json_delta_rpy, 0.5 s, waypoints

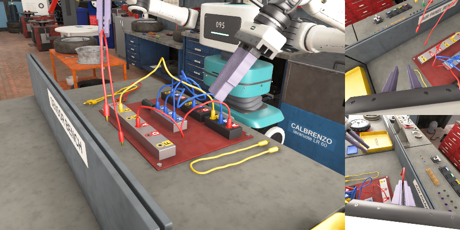R 615 39 1235, 28 58 -77, 90 -44 0, 5. L 482 384 1133, 51 -23 -83, -41 -91 0, 30. Base. Camera 890 836 1342, -49 -77 -41, -85 53 1

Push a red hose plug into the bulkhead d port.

{"right": {"position": {"x": 1.7, "y": 97.0, "z": -37.5}, "rotation": {"roll": -2.2, "pitch": 1.0, "yaw": 0.7}, "grip": 0.00}, "left": {"position": {"x": -0.1, "y": -0.1, "z": 0.0}}}
